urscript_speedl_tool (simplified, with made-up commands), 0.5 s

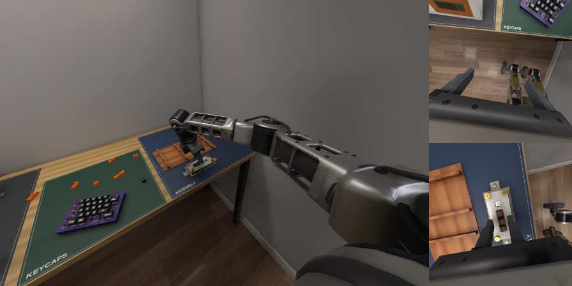R -72 424 477, 21 97 16, 61 0 -79, 30. L -397 221 -12, 0 100 0, 88 0 48, 110. Base. Head -29 36. Camera 1301, 0 58 81, 100 0 0

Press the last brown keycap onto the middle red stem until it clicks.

right: speedl(in_tool([0.000, 0.000, -0.001, 0.00, -0.48, 0.00]), a=5)
right: rq_move(185)
left: speedl(in_tool([0.000, 0.000, 0.000, 0.00, 0.00, 0.00]), a=5)
left: rq_move(0)
set_base([0.000, 0.000, 0.000])
set_head([0.00, 0.00])
